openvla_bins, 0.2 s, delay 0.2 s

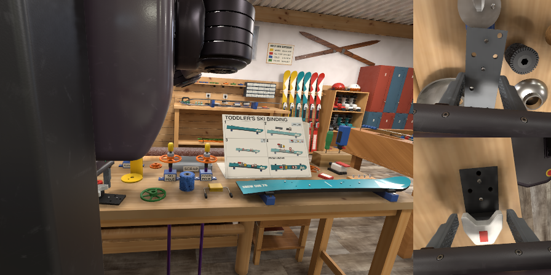R -351 175 672, -6 97 23, -3 23 -97, 74. L -605 35 793, -6 97 24, 4 24 -97, 51. Base. Camera 385, 6 -97 -24

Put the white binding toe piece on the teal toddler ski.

128 128 128 129 128 129 72 131 128 106 128 128 128 95 128 128 128
